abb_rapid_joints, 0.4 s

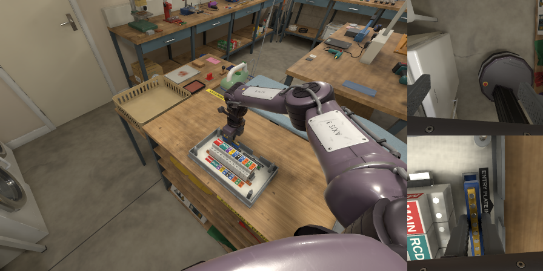R joints 81 31 -118 46 -61 16 -95, 596 -348 927, 0 0 -100, 43 -90 0, 15. L joints 5 128 -8 117 -69 32 132, 367 431 1220, 0 0 -100, 22 -98 0, 110. Torso joints 887. Base. Head -21 49. Camera 130 -27 1596, 61 -23 -75, -35 -94 0
T_ROB_R: MoveAbsJ [81.3,31.2,-117.6,46.1,-60.6,15.7,-94.7], vmax, fine, tool0;
T_ROB_R: g_MoveTo 14.9;
T_ROB_L: MoveAbsJ [4.7,127.6,-7.8,117.4,-68.9,31.9,131.8], vmax, fine, tool0;
T_ROB_L: g_MoveTo 110.0;
Set_torso [887.5];
Set_base [0.0,0.0,0.0];
Set_head [-20.6,48.7];

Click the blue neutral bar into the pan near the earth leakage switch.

T_ROB_R: MoveAbsJ [80.0,30.3,-117.8,44.5,-59.5,15.9,-94.8], vmax, fine, tool0;
T_ROB_R: g_MoveTo 0.0;
T_ROB_L: MoveAbsJ [4.6,127.6,-7.7,117.3,-68.9,31.9,131.8], vmax, fine, tool0;
Set_base [0.0,0.1,0.0];
